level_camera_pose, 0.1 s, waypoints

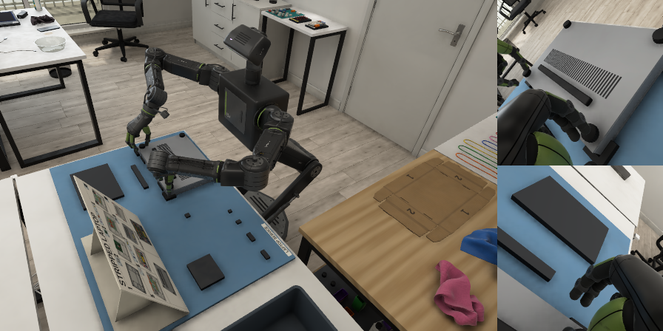R -394 876 1156, 1 100 0, -79 1 -61, 31, tips 15 24 124, 24 70 125, 6 70 125, -10 40 66, -21 39 60. L -232 871 915, 0 100 0, 19 0 -98, 31, tips 15 -24 124, 24 -70 126, 6 -70 125, -10 -40 66, -21 -39 60. Base. Camera 954, 5 64 77, 100 -7 0
R402719539501600500421501439031t500500500i500500500m500500500r500500500l500500500 L442718479500600500519500402031t500500500i500500500m500500500r500500500l500500500 B500500500

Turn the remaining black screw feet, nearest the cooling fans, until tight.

R401719541501600501438501421031i499500500m500499500 L442718480500600500543500410031i499499500r500499499
